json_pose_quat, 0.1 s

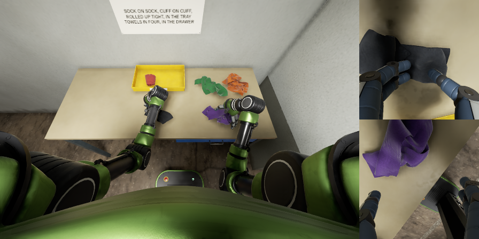R 466 -275 973, 0 0 -100, -79 -61 0, 126, tips 0 -75 145, 12 74 147, -12 74 146. L 575 188 879, 2 5 -100, 35 94 5, 28, tips 0 23 145, 12 -22 146, -12 -22 146. Base. Head 0 63. Camera 97 -1 1674, 45 0 -89, 0 -100 0
{"right": {"position": [0.466, -0.275, 0.973], "rotation": [0.001, 0.897, -0.443, 0.000], "gripper": 0.126, "thumb": [0.000, -0.075, 0.145], "index": [0.012, 0.074, 0.147], "middle": [-0.012, 0.074, 0.146]}, "left": {"position": [0.575, 0.188, 0.879], "rotation": [0.003, 0.176, 0.984, 0.025], "gripper": 0.028, "thumb": [0.000, 0.023, 0.145], "index": [0.012, -0.022, 0.146], "middle": [-0.012, -0.022, 0.146]}, "base": [0.000, 0.000, 0.000], "head": [0.000, 1.100]}

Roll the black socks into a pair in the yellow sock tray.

{"right": {"rotation": [0.001, 0.897, -0.443, -0.001], "thumb": [0.000, -0.075, 0.146]}, "left": {"position": [0.570, 0.180, 0.883], "rotation": [0.005, 0.176, 0.984, 0.028], "gripper": 0.046, "thumb": [0.000, 0.032, 0.145], "index": [0.012, -0.031, 0.146], "middle": [-0.012, -0.032, 0.146]}, "head": [0.001, 1.099]}
